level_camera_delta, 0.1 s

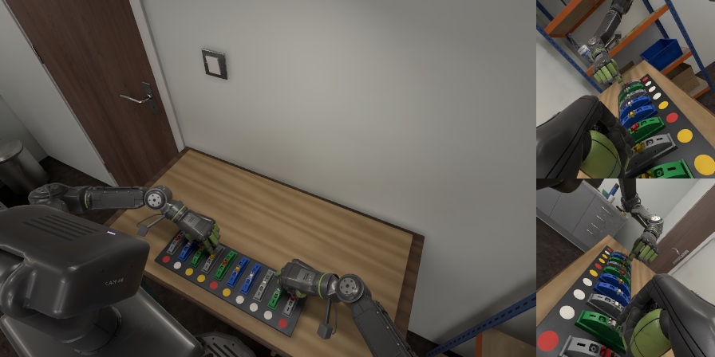R 30 803 316, -32 93 19, -82 -37 44, 0, tips 21 44 80, 17 48 124, 6 43 74, -10 40 66, -23 39 60. L -185 802 429, 32 93 -18, -83 37 43, 0, tips 21 -44 81, 18 -48 125, 6 -44 74, -10 -40 66, -22 -39 60. Base. Camera 883, -1 74 67, 100 1 0

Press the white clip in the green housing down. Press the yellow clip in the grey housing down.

R499509501500501500500t500501500i500500500m500500500r500500500l500500500 L500509500500499500500t500500500i500500499m500500500r500500500l500500500 B500500500
